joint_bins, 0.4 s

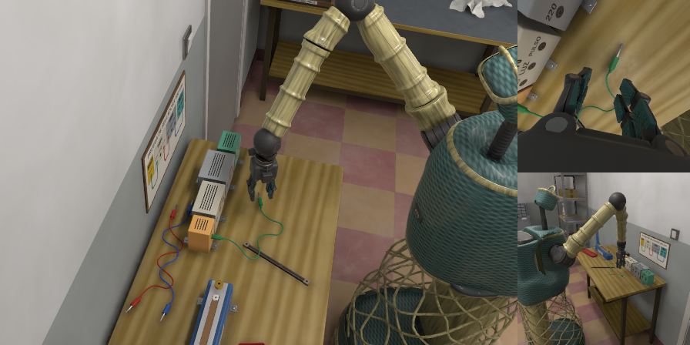R joints 142 21 13 119 -49 -34 124, 638 -237 101, 0 0 -100, -99 -11 0, 50. Torso joints 608. Camera 930 1011 1518, -15 -68 -72, -99 13 8

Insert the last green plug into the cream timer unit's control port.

126 125 120 133 122 140 144 114 128
